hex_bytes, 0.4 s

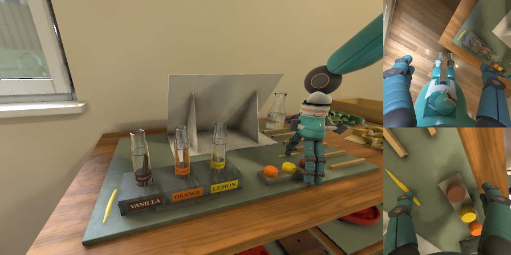R 318 262 386, -2 100 -5, -17 -5 -98, 126, tips 0 -75 145, 12 74 147, -12 74 146. L -222 -135 153, -1 100 0, 70 0 72, 126, tips 0 75 145, 12 -74 147, -12 -74 147. Base. Head -46 21. Camera 293, 0 36 93, 100 0 0

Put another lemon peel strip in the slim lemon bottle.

8028007E6800800800000800800800800800800800800800800800800800800800000800800800800800800800800800800800800800800
